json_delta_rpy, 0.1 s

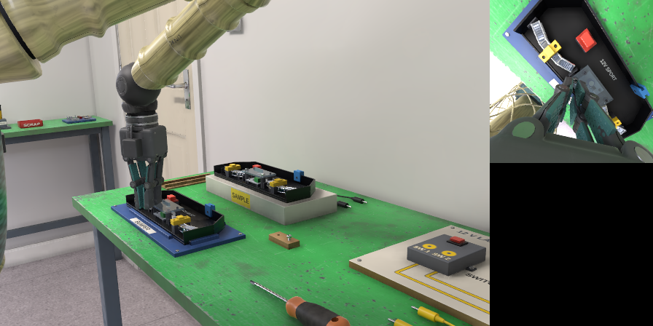R 466 83 58, 0 1 -100, 56 -83 0, 8. Camera 107 -867 350, 52 83 -22, 84 -54 -4

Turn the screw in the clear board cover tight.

{"arm": {"position": {"x": -0.9, "y": 3.1, "z": -0.1}, "rotation": {"roll": 0.1, "pitch": 0.1, "yaw": -8.3}, "grip": 0.00}}
